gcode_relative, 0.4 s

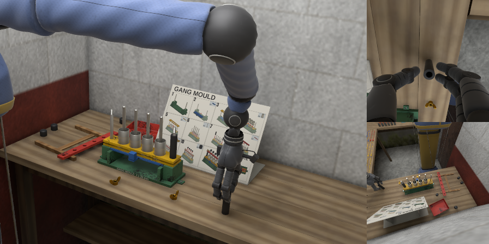R 597 -639 81, 0 0 -100, -99 -11 -1, 37, tips 0 -30 176, 15 29 178, -15 29 178. Base. Camera -564 -1238 860, 76 52 -39, 58 -81 6

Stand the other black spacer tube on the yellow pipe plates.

G91 G1 X0.0 Y0.0 Z0.0 A0.0 B0.0 C0.0 S18.0
M100 (thumb) 0.0 11.2 1.0
M100 (index) 0.0 -12.8 0.1
M100 (middle) 0.0 -11.7 -0.1
